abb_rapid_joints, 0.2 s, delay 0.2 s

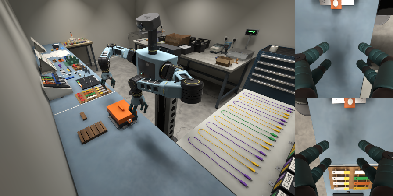R joints 116 83 -115 140 -87 88 -123, 320 -263 192, 0 1 -100, 100 0 0, 50, tips 18 -33 131, 19 33 131, -19 33 131, -19 -33 131. L joints 111 61 -110 140 -84 82 -103, 315 174 191, 0 0 -100, -100 0 0, 50, tips 19 33 131, 19 -33 131, -19 -33 131, -19 33 131. Torso joints 716. Base. Camera 667 739 768, -49 -65 -57, -79 62 -3
T_ROB_R: MoveAbsJ [116.4,82.9,-115.0,140.5,-86.8,87.7,-123.3], vmax, fine, tool0;
T_ROB_R: g_MoveTo 50.0;
T_ROB_R: Set_thumb [18.4,-33.1,131.3];
T_ROB_R: Set_index [18.6,33.1,131.2];
T_ROB_R: Set_middle [-18.6,32.8,131.1];
T_ROB_R: Set_ring [-18.6,-32.8,131.0];
T_ROB_L: MoveAbsJ [111.5,60.8,-109.7,140.1,-83.7,81.5,-103.1], vmax, fine, tool0;
T_ROB_L: g_MoveTo 49.8;
T_ROB_L: Set_thumb [18.6,32.9,130.8];
T_ROB_L: Set_index [18.6,-33.2,131.4];
T_ROB_L: Set_middle [-18.6,-32.7,131.3];
T_ROB_L: Set_ring [-18.6,32.8,131.2];
Set_torso [716.2];
Set_base [0.0,0.0,0.0];

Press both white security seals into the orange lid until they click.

T_ROB_R: MoveAbsJ [116.5,83.4,-115.0,140.7,-87.1,88.4,-123.6], vmax, fine, tool0;
T_ROB_R: g_MoveTo 50.2;
T_ROB_R: Set_thumb [18.4,-33.2,131.3];
T_ROB_R: Set_index [18.6,33.3,131.2];
T_ROB_R: Set_middle [-18.6,32.9,131.1];
T_ROB_R: Set_ring [-18.6,-33.1,130.7];
T_ROB_L: MoveAbsJ [111.4,61.2,-109.9,140.1,-84.0,81.9,-103.3], vmax, fine, tool0;
T_ROB_L: g_MoveTo 49.9;
T_ROB_L: Set_index [18.6,-33.3,131.3];
T_ROB_L: Set_middle [-18.6,-32.8,131.2];
T_ROB_L: Set_ring [-18.6,32.9,131.2];
Set_base [-0.2,-0.1,0.0];
